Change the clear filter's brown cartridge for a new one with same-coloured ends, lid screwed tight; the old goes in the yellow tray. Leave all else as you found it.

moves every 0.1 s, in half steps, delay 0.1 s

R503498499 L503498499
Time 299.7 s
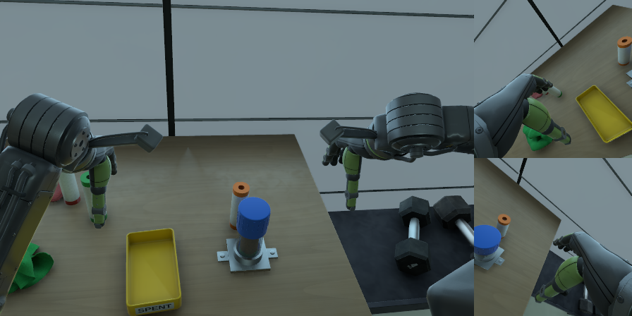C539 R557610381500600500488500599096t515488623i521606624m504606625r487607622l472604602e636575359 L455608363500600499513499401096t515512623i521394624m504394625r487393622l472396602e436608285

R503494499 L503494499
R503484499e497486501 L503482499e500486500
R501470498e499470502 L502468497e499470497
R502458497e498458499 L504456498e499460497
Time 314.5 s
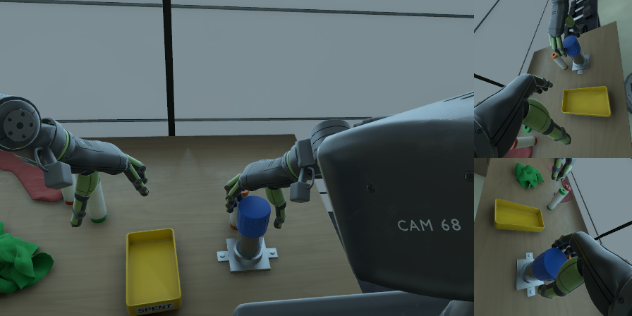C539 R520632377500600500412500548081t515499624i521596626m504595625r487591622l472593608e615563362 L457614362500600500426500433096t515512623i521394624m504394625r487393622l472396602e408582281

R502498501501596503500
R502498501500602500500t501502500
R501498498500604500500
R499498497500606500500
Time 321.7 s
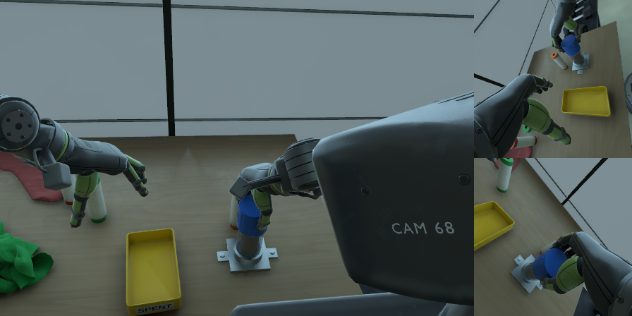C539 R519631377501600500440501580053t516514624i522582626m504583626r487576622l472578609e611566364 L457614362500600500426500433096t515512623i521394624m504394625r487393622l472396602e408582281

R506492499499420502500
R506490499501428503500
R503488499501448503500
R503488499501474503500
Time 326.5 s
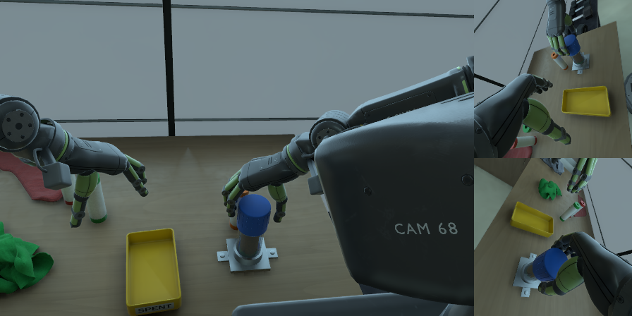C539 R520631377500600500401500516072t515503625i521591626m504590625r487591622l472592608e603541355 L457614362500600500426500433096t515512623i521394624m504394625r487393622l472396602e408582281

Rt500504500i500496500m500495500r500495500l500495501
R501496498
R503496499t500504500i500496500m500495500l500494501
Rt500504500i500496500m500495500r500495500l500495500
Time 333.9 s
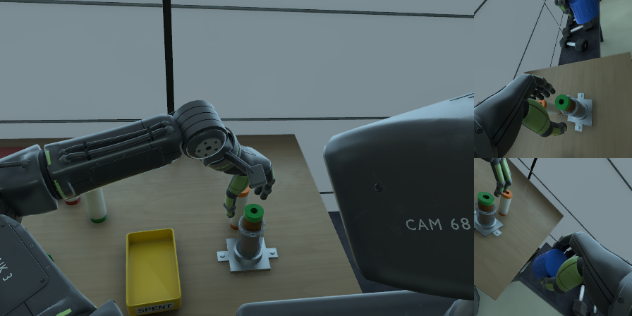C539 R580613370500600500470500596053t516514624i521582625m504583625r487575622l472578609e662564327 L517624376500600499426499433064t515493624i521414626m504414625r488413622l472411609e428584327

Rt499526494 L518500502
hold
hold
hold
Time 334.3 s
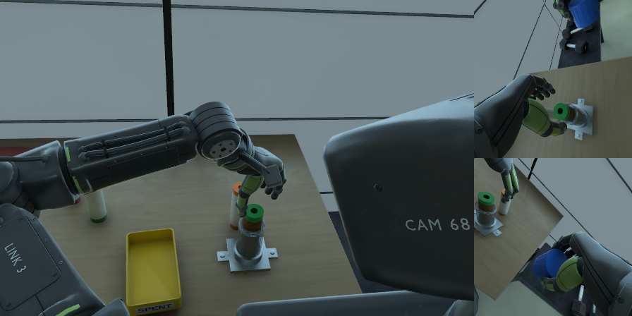C539 R580612370500600500470500595053t515514624i521582625m504583625r487575622l472578609e662564328 L521624377500600500426500433064t515493624i521414626m504414625r488413622l472411609e432585331

hold
R497498498
L497500498
R497498498
L498498496
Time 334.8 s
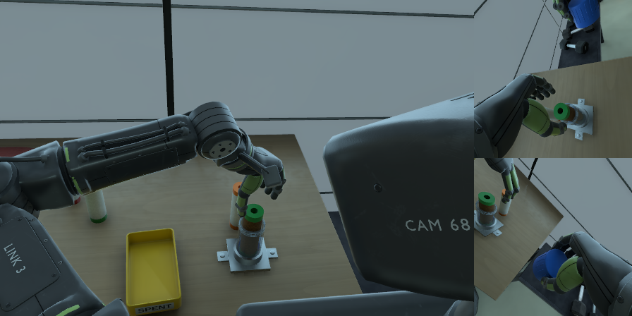C539 R580612370500600500470500595053t515514624i521582625m504583625r487576622l472578609e662564328 L520624377500600500426500433064t515493624i521414626m504414625r488413622l472411609e432585331

hold
hold
Rt501526495r501498499 L497510498t500495500i500505500m500505500r500505500l500505500
L494524499
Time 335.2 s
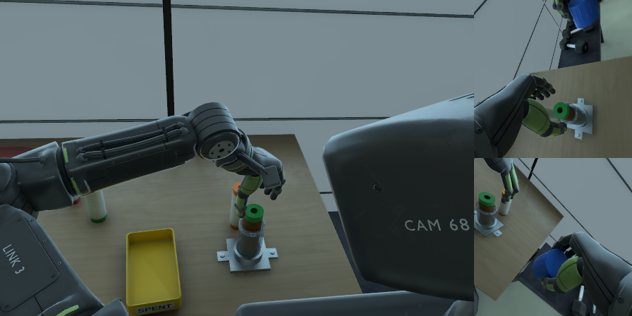C539 R580612370500600500470500595053t515514624i521582625m504583625r487576622l472578609e662564328 L520624377500600500426500433064t515493624i521414626m504414625r488413622l473411609e432585331

L494534499t500495500m500505500r500505500l500504500
L497534498t500496500i500505500m500505500r500505500l500504500
L498530496t500496500i500505500m500505500r500505500l500504500
L499522497t500496500i500505500m500505500r500505500l500504500
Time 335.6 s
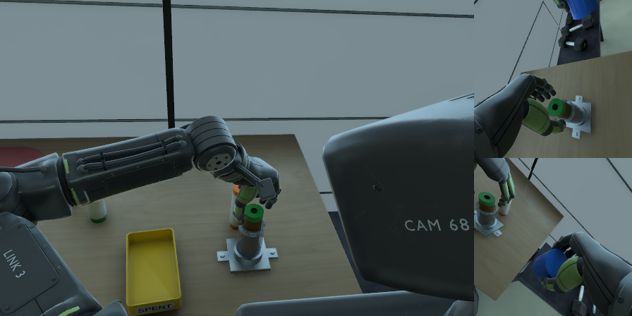C539 R580612370500600500470500595053t515514624i521582625m504583625r488576621l472578609e662564328 L519631377500600500426500433053t515487624i521420626m504420625r488419622l473417609e431588330

L498512499t500496500i500505500m500505500r500505500l500504500
L498506499t500496500i500505500m500505500r500505500l500504500
Lt500496500i500506500m500505500r500505500l500504500e502496501
Lt500496500i500506500m500505500r500505500l500504500
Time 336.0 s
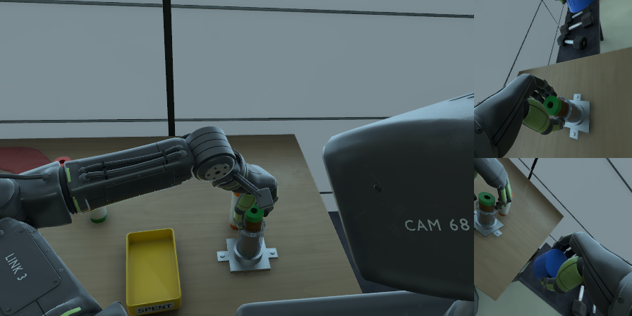C539 R580612370500600500470500595053t515514624i521581625m504583625r488576621l472578609e662564328 L519635377500600500426500433042t515483624i521426626m504426625r488425622l473423609e431590330

Lt500496500i500506500m500505500r500505500l500504500
Rt502526495r500497500 Lt500495500i500506500m500505500r500505500l500504500
Lt499500500i500501500m500505500r500505500l500505500
L499498497t500498500i500503500m499500500r500507500l500507500
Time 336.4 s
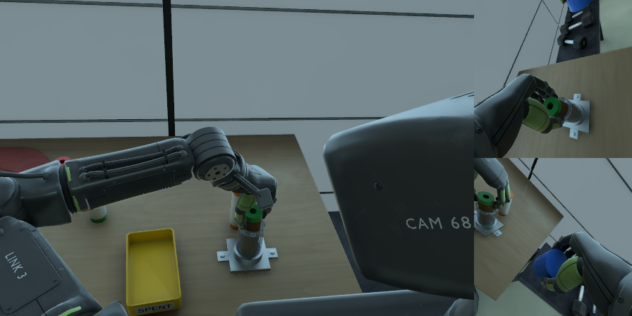C539 R580613370500600500470500595053t515514624i521582625m504583625r487575621l472578609e662563328 L519635377500600500426500433033t515480625i521432626m504432625r488432622l472427609e431590330

Lt500490498i500506498m500501499l500507500
Rr500499500 Lt501481496i500510498m500502499
Lt502479495i500511497m501505498
L499496497t502479495i499513497m500506498r500501500l500502500
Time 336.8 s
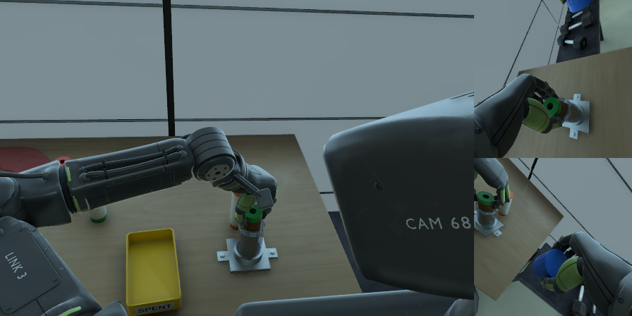C539 R580613370500600500470500595053t516514624i521582625m504583625r487575621l472578609e662563328 L519635377500600500426500433031t515479624i521432626m504432625r488438622l472435609e431590330

L499482497i499514496m500508498r500501500l500502500
L499462497
L499442497t502479495i499515496
L499426497
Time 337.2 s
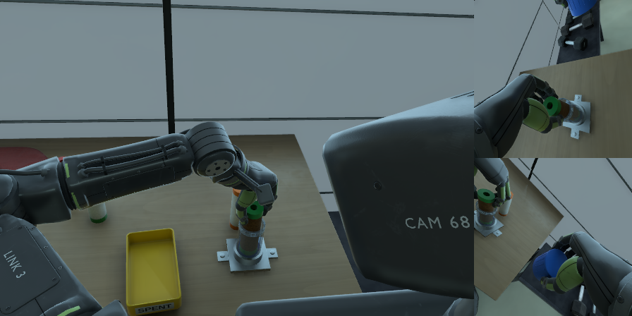C539 R580613370500600500470500595053t516514624i521582625m504583625r487575622l472578609e662563328 L519630377500600500426500433030t515477624i522432626m503433626r488439622l472437609e431586330

L499410497t503478494
L495402497e507450504
L471412494e490456486
L444432489e467470463
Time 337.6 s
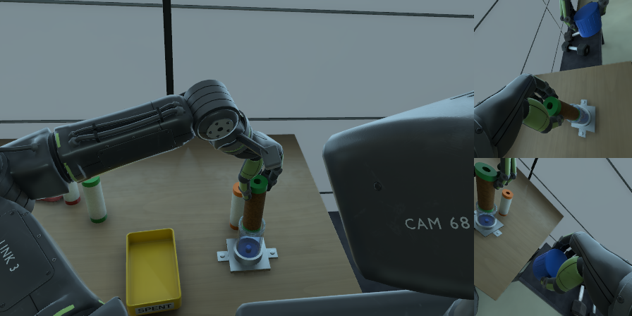C539 R580613370500600500470500595053t516514624i521582625m504583625r487575622l472578609e662564328 L519613377500600500426500433030t515477624i521432626m503433626r488439622l472437609e432579331

L417458486
L402482484
L397494483
L399498484
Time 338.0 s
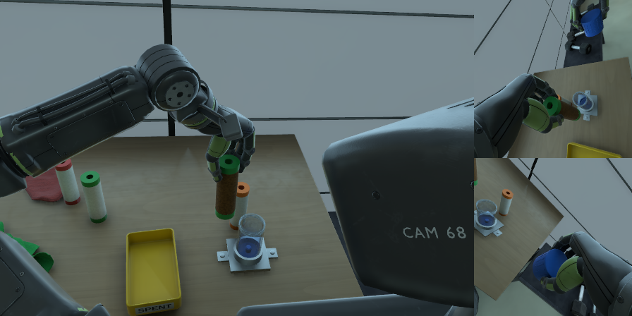C539 R580612370500600500470500595053t516514624i521582625m504583625r487575622l472578609e662564328 L500603374500600500426500433030t515477624i521432626m503433626r488439622l472437609e420577315

L399504484
L402512487
L413536488e470512430
L429558489
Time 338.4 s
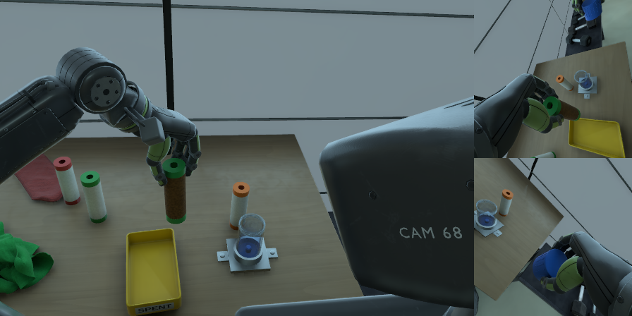C539 R580612370500600500470500595053t516514624i521582625m504583625r487575622l472578609e662564328 L478605371500600500426500433030t515477624i521432626m503433626r488439622l472437609e412581299

L459568494
L483570497
L497556498
L501538498
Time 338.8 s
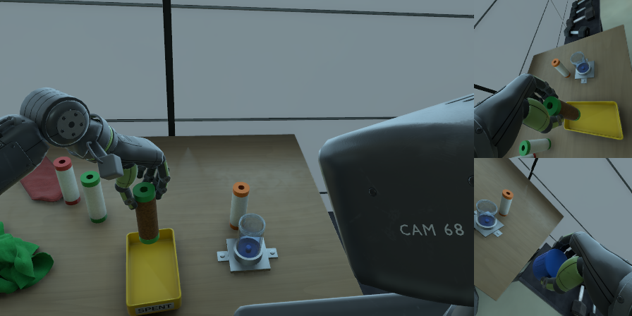C539 R579612370500600500470500595053t516514624i521582625m504583625r487575622l472578609e662564328 L470619370500600500426500433030t515477624i521432626m503433626r488439622l472437609e410584293

L502520497
hold
hold
hold
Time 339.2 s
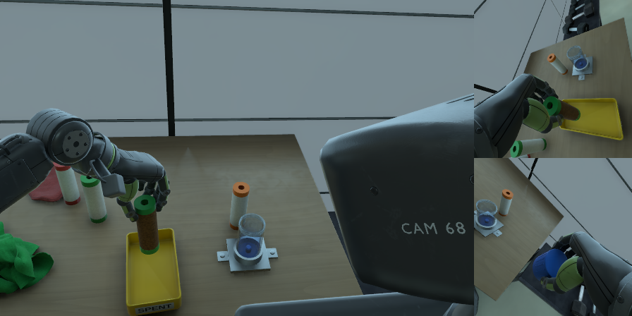C539 R579612370500600500470500595053t516514624i521582625m504583625r487575622l472578609e662564328 L470625370500600500426500433030t515477624i521432626m503433626r488439622l472437609e410585292

hold
hold
L503496499
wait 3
L502514497
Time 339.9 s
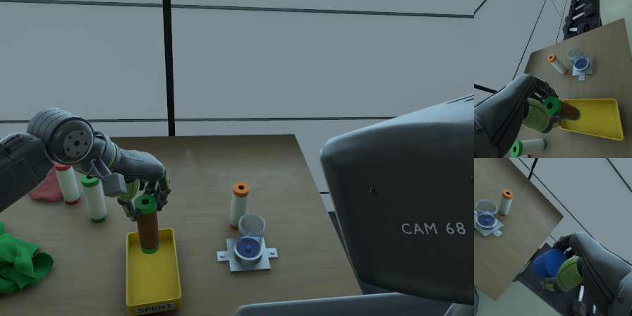C539 R579612370500600500470500595053t516514624i521582625m504583625r487575622l472578609e662564328 L470625370500600500426500433030t515477624i521432626m503433626r488439622l472437609e410585292

Rt500526495m500490498r501498499 L502534497i499516495m501508497
L501544498
L500544500
L501538498
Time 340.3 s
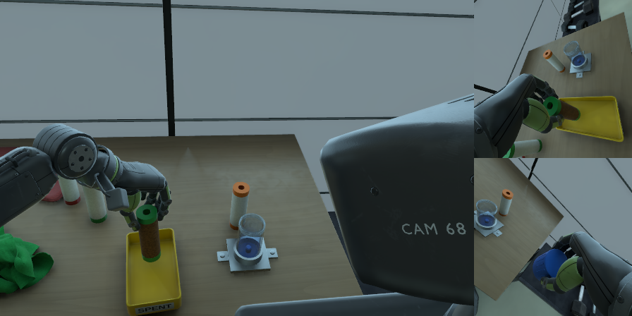C539 R579612370500600500470500595053t516514624i521581625m504583625r487575621l472578609e662564328 L470632370500600500426500433030t515477624i521433626m504433625r488439622l472437609e410587292

L501528498
L501516498
L501508498
hold
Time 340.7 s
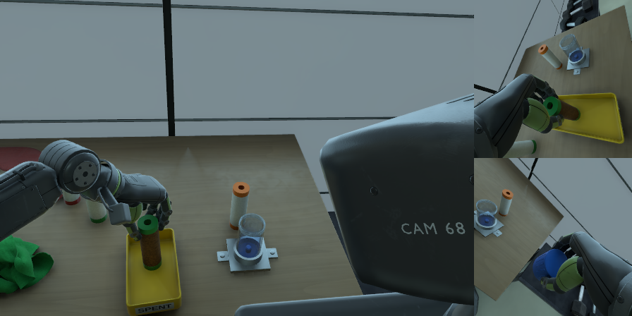C539 R579612370500600500470500595053t516514624i521581625m504583625r487575621l472578609e662564328 L470638370500600500426500433030t515477624i522433626m504433625r488439622l472437609e410589292

hold
Lt501489498i499508498m500504499
L498498499t501500500i500501500m500501500
Lt500502500i500498500m500498500r500498500l500498500
L501496498t500504500i500496500m500496500r500495500l500495500
L501486498t500509499i500488499m500488499r500489500l501487500
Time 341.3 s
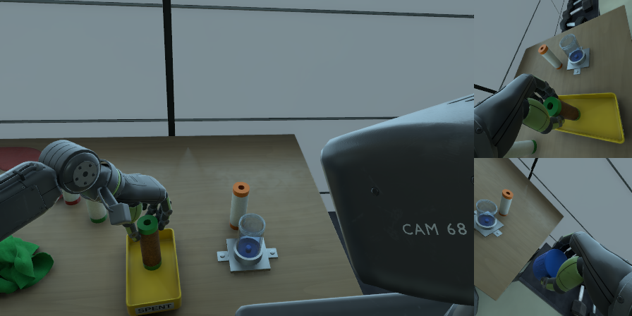C539 R580612370500600500470500595053t516514624i521581625m504583625r487575621l472578609e662564328 L470638370500600500426500433035t516480625i522430626m504431626r488438622l472436609e410589292

L501472498t500514500i500482499m500483500r500483500l500482500
L498456499t500509500i500487499m500487500l500484500
L492446505t499504500i500495500m500494500r500487500l500491500
L467452527r500492500l500495500
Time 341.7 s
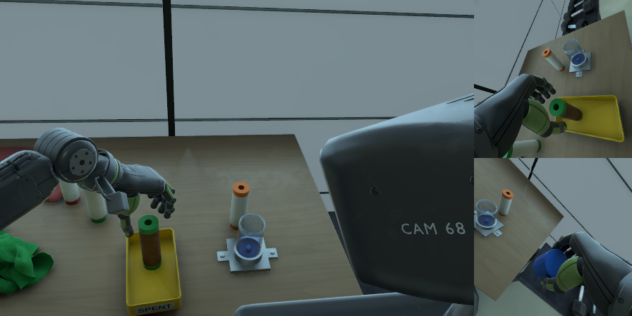C539 R579612370500600500470500595053t516514624i521581625m504583625r487575621l472578609e662564328 L469630371500600500426500433062t515492624i522415625m504416625r488420622l472417610e410587292

L440466547t500499500l500497500
L424482561t500499500e505494522
L421494564
L419496565
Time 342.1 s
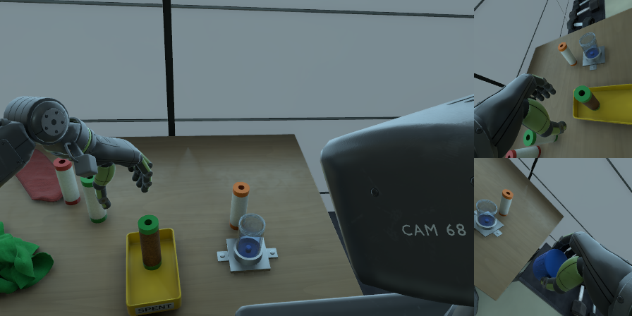C539 R579613370500600500470500595053t516514624i521581625m504583625r487575621l472578609e662564328 L453625383500600499426500433060t515491624i522416626m504416625r488415622l472414610e411586298

L423498563
L430504556
L441508546
L456510536
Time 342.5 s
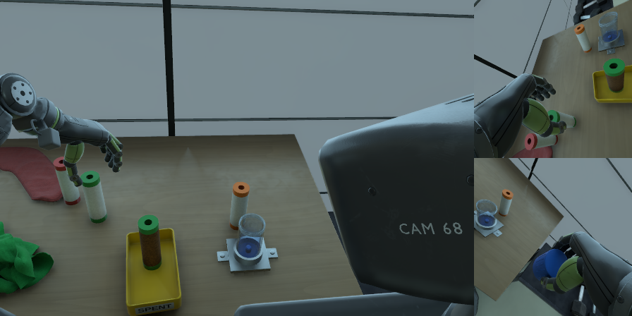C539 R579612370500600500470500595053t516514624i521581625m504583625r487575621l472578609e662564328 L438627395500600499426500433060t515491624i522416626m504416625r488415622l472414610e415587308

L470508526
L484504511
hold
hold
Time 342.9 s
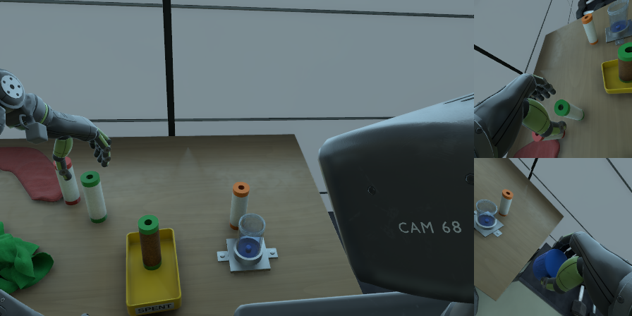C539 R579612370500600500470500595053t516514624i521581625m504583625r487575621l472578609e662564328 L433628399500600499426500433060t515491624i522416626m504416625r488415622l472414610e417588311

hold
L504510500t500494500i499505500m500505500r500505500l500504500
L506522501
L506532501i500505500m500505500r500505500
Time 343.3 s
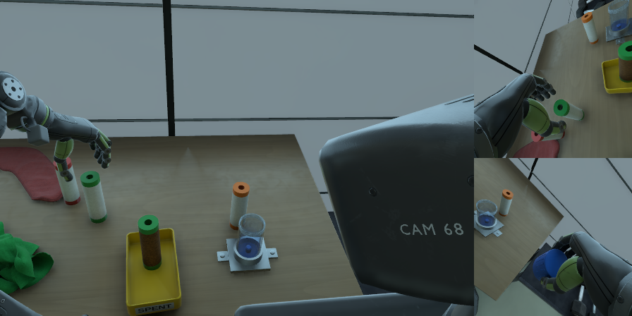C539 R579612370500600500470500595053t516514624i521581625m504583625r487575621l472578609e662564328 L434631399500600499426499433052t515487624i521419626m504419625r488419622l472417610e417589311

L503534499t500496500i500505500m500505500r500505500l500503499
R501498498 L501530498t500496500i500505500m500505500r500505500l500503500
L501520498i500505500m500505500r500505500l500504500
L501512498t500496500i500506500m500505500r500505500l500505500
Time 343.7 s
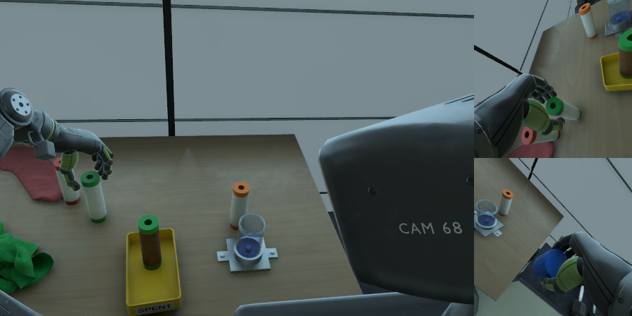C539 R579612370500600500470500595053t516514624i521581625m504583625r487575621l472578609e662564328 L434637399500600499426499433043t515483624i521424626m504424625r488424622l472420609e417591311

L501506498t500496500i500506500m500505500r500505500e500496500
Lt500496500i500506500m500505500r500505500l500504500
Lt500496500i500506500m500505500r500505500l500505500
Lt500501500i500501500m500505500r500505500l500505500
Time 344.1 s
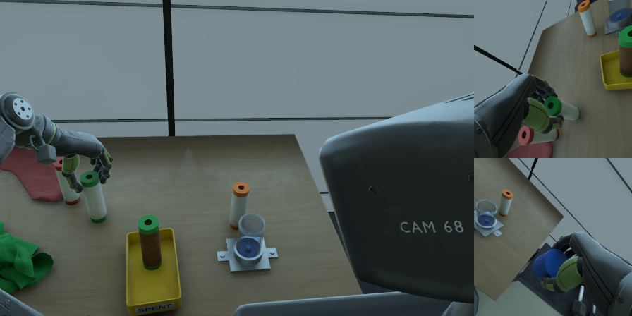C539 R579612370500600500470500595053t516514624i521581625m504583625r487575621l472578609e662564328 L434639400500600500426499433034t515479625i521431626m504431625r488431622l472426609e417591311

Lm500505500r500505500l500505500
Lt500496499i500505499m500501500r500506500l500508500
Lt501485497i500509498m500501499
Lt501481496i500510497m500502498
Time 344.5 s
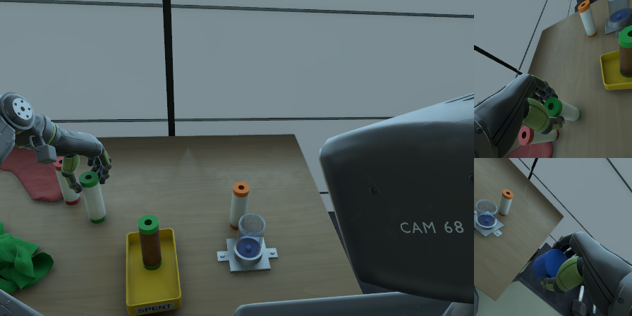C539 R579612370500600500470500595053t516514624i521581625m504583625r487575621l472578609e662564328 L434639400500600499426499433032t515480624i521432626m504433626r488437622l472435609e417591311

Rt499526495m501490498r500498500 L502494497
L502480497i499511498m500504499r500501500
L501462498
L501440498i499512497m501505499
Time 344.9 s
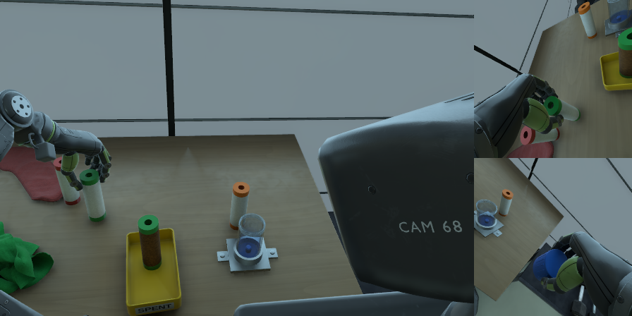C539 R579612370500600500470500595053t514514624i521581625m504583625r487575621l472578609e662564328 L434635399500600499426499433031t515478624i521431626m503432625r488439622l472436609e417590311

L502420497
L504406498t502481496i499513496m501506498
L507398497t502479495i499514496
Re500498500 L524400491e503460507
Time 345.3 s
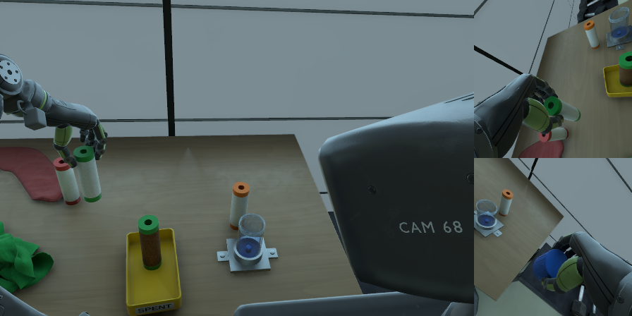C539 R579612370500600500470500595053t514514624i521581625m504583625r487575621l472578609e662564328 L435616399500600500426500433031t515478624i521432626m504433625r488439622l472436609e418584313

L547412485e502462501
L574442475
Rt502526495 L593474471
L603490470
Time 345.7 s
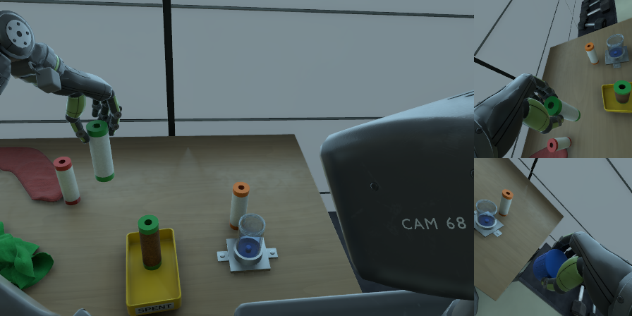C539 R579612370500600500470500595053t514514624i521581625m504583625r487575621l472578609e662563328 L450603395499600500426499433030t515478624i521432626m504433625r488439622l472436609e417579312

L604496473
L605498471
L605500471e507494511
L604500468e511486516
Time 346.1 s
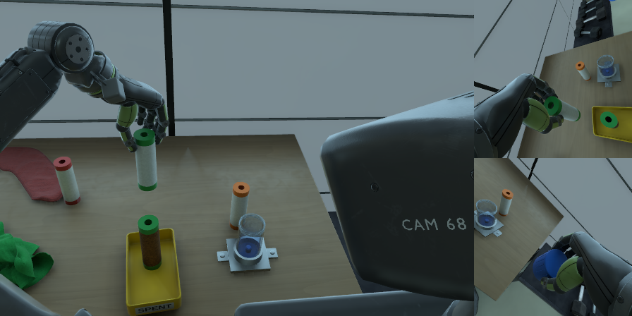C539 R579612370500600500470500595053t515514624i521581625m504582625r487575621l472578609e662563328 L470603390499600500426499433030t515478624i521432626m504433625r488439622l472436609e418579312

L602498469
L603498470
L603496470
L603498470
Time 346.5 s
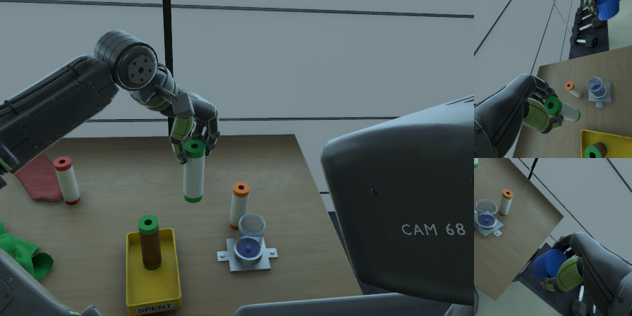C539 R580612370500600500470500595053t515514624i521581625m504582625r487575621l472578609e662564328 L493603384500600500426500433030t515478624i521432626m504433625r488439622l472436609e421576318

L601500471
L590506473
L575512478e534490535
L549520486e523498524
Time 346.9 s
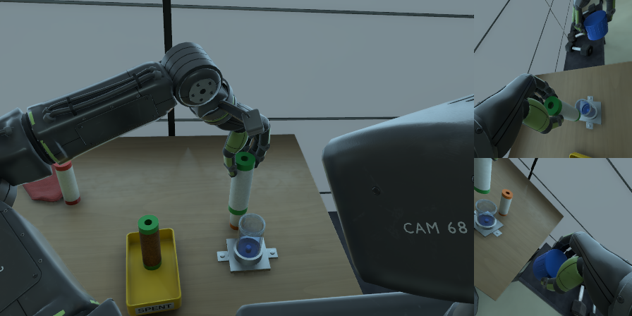C539 R580612370500600500470500595053t515514624i521581625m504582625r487575621l472578609e662563328 L516605378500600500426500433030t515478624i521432626m504433625r488439622l472436609e431574329

L525524490e510506511
L509518494
hold
hold
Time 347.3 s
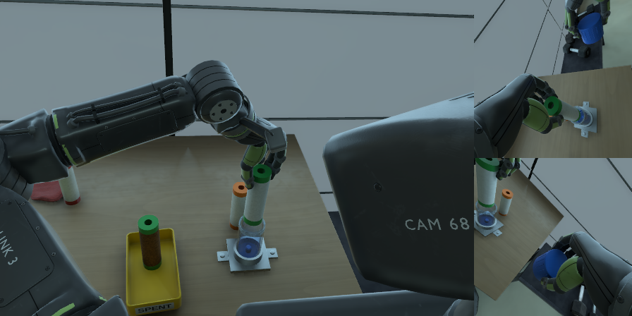C539 R580613370500600500470500595053t515514624i521581625m504582625r487575621l472578609e662564328 L520609377500600500426500433030t515478624i521432626m504433625r488439622l472436609e433575331

hold
L498498499
hold
L497498498
L496498500
hold
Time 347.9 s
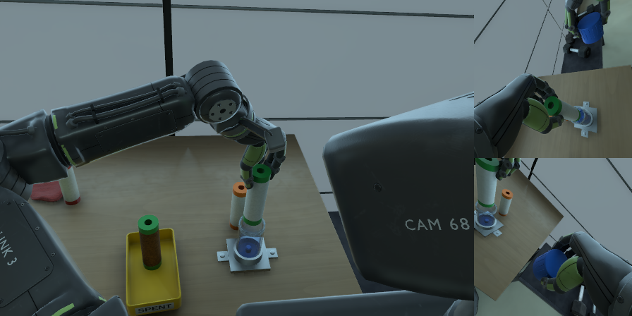C539 R580613370500600500470500595053t515514624i521581625m504582625r487575621l472578609e662563328 L519609377500600500426500433030t515478624i521432626m504433625r488439622l472436609e432575331

hold
L499498497
hold
Rt502527495i499486499r500499500 L499500497
L502502497
L504506498t503479495
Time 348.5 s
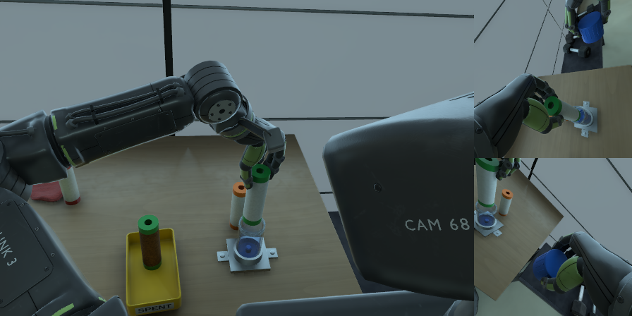C539 R580613370500600500470500595053t515514624i521581625m504583625r487575621l472578609e662563328 L519609378500600500426500433030t515478624i521432626m504433625r488439622l472436609e432575331

L502510497
L499516497
L499518497
L499522497
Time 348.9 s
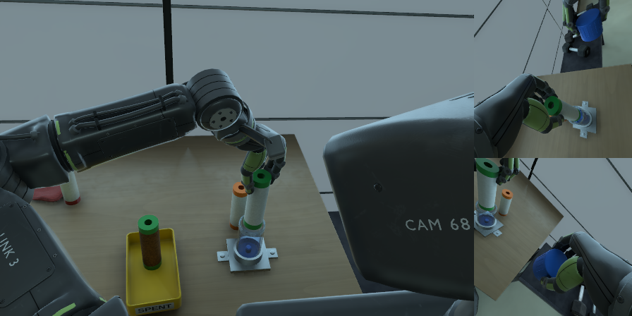C539 R580613370500600500470500595053t516514624i521582626m504583625r487575621l472578609e662563328 L520613377500600500426500433030t516477624i521432626m504433625r488439622l472436609e432577331

L498526499
L498532499
L499542497
L499550497
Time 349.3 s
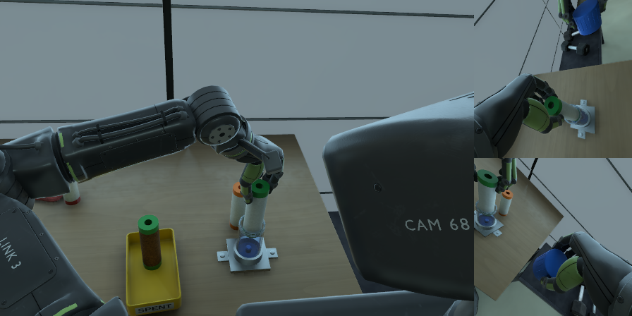C539 R580613370500600500470500595053t516514624i521582626m504583625r487575621l472578609e662563328 L520621377500600500426500433030t516477624i521432626m504433625r488439622l472436609e432581331

L498550499
L498544499
L498538499e497510498
Re501500498 L498528499e499508497
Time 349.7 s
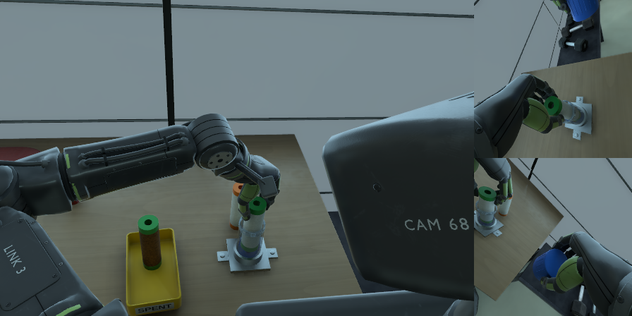C539 R580612370500600500470500595053t516514624i521582626m504583625r487575621l472578609e662563328 L520630377500600500426500433030t516477624i521432626m504433625r488439622l472436609e432585331

L498518496
L498512499
L498512499
L499506497
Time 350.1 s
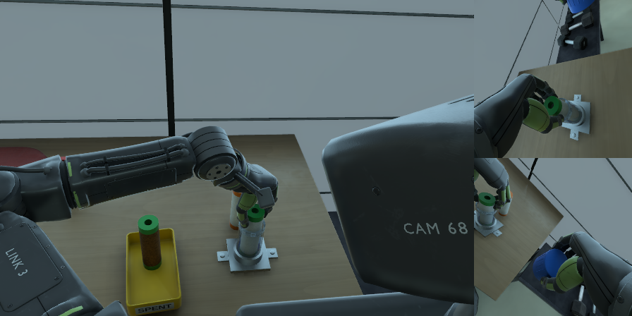C539 R580612370500600500470500595053t516514624i521582626m504583625r487575621l472578609e662563328 L520634378500600500426500433030t516478624i521432626m504433625r488439622l472436609e431587330

hold
hold
hold
Lt500489498i500508498m500503499
L499504497t500499500i500501500m500501500
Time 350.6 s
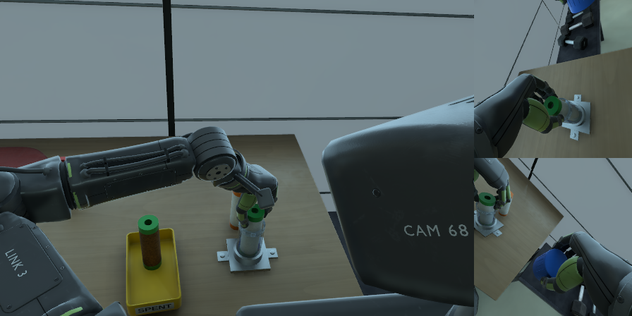C539 R580613370500600500470500595053t516514624i521582626m504583625r487575621l472578609e661563328 L520634378500600500426500433030t516478624i521432626m504433625r488439622l472436609e431588330

L499502497t500502500i500498500m500498500r500498500l500498500
L499500497t500504500i500495500m500495500r500495500l500495500
L499490497t500509500i500488500m500487500r500486500l500487500
Rt500526494i500485498 L499476497t500521499i500477499m500477500r500473500l498477500
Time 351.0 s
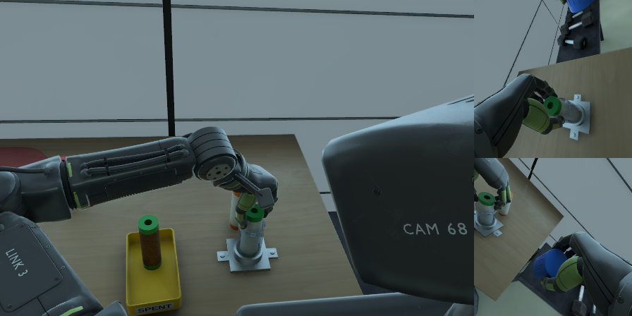C539 R580613370500600500470500595053t516514624i521582626m504583625r487575621l472578609e661563328 L520634378500600500426500433041t516483624i521426626m504428625r488433622l472431609e431587330

L499456497t500516500i500482499m500481500l499477499
R495498497500498500500 L494444494t499509500l501485498
R474498500500488500500 L467442489i500498500r500494499
R450498504500476500500 L435450483l501498499
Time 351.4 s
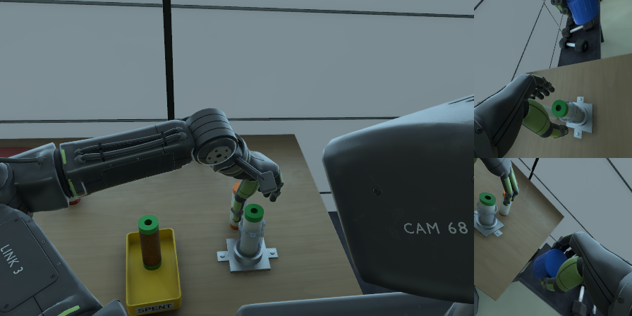C539 R578613370500600500466500594053t515514624i522581626m504583625r487575621l472578609e660563329 L517624377500600500426500433074t515498625i521409625m504409625r488410622l472408608e429583328

R423498506500462500500 L415466478
R406500508500454500500 L404480476e447494427
R399500511502450501500 L403486475e449496419
R402500510502450501500 L405490474e456500419
